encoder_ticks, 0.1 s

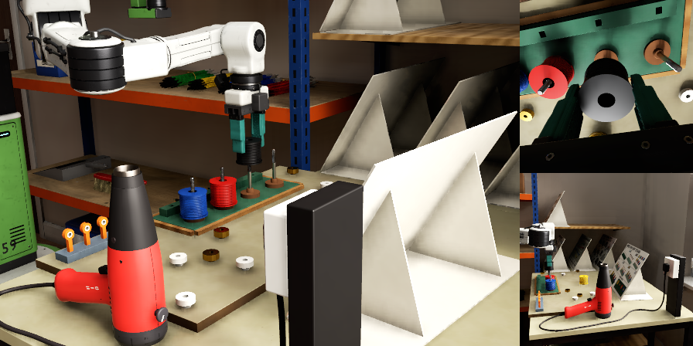R joints 33 85 -90 130 87 -93 97, 723 172 146, 0 0 -100, 1 100 0, 56. Torso joints 363. Base. Camera 1597 -908 484, -59 76 -28, 79 61 -3
2419,3019,1027,3524,3034,991,3156,56,363,0,0,2048

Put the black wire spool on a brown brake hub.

2421,2993,978,3519,2982,1012,3152,46,364,0,0,2048
